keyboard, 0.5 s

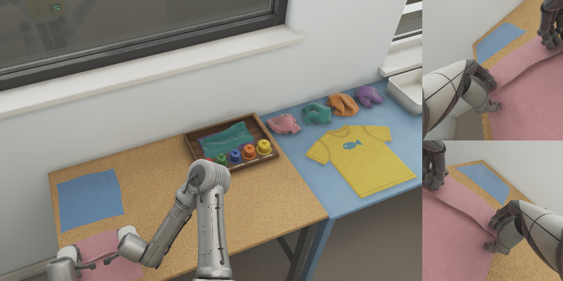R -328 1321 694, -2 100 4, -37 -4 93, 40, tips 14 21 135, 25 77 135, 7 77 135, -11 78 132. L -497 1321 626, -1 100 3, 38 4 -92, 41, tips 14 -20 135, 25 -77 135, 6 -78 135, -11 -77 131. Base. Camera 1338, -1 73 68, 100 2 0

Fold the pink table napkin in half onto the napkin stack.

R> a3 f1 w8 x15 thumb 0 3 -1 L> a3 w8 x15 thumb 2 -4 0
